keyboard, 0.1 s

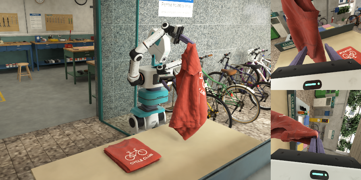R 386 173 1621, 61 37 -70, 18 -93 -33, 3. L 309 528 1725, 35 37 -86, -93 1 -37, 80. Base. Camera 1741, 1 30 95, 100 -2 0

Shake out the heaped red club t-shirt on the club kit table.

R> x2 L> d2 f3 s6
